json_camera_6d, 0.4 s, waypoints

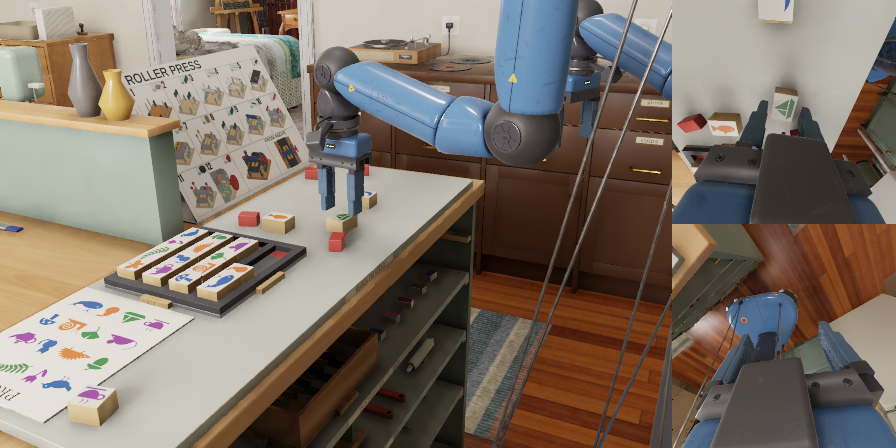R 464 -175 1348, 3 93 37, 81 -24 54, 94. L 9 -33 1152, 3 93 37, 82 19 -55, 45. Base. Camera 456, -3 -93 -37
{"right": {"position": [0.464, -0.175, 1.348], "rotation": [-0.590, -0.283, 0.756, 0.807, -0.241, 0.540], "gripper": 0.094}, "left": {"position": [0.009, -0.033, 1.152], "rotation": [0.578, -0.315, 0.753, 0.815, 0.190, -0.547], "gripper": 0.045}, "base": [0.000, 0.000, 0.000]}

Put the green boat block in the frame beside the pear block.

{"right": {"position": [0.464, -0.175, 1.348], "rotation": [-0.590, -0.283, 0.756, 0.807, -0.241, 0.540], "gripper": 0.094}, "left": {"position": [0.009, -0.016, 1.158], "rotation": [0.585, -0.321, 0.745, 0.810, 0.191, -0.554], "gripper": 0.024}, "base": [0.000, 0.000, 0.000]}
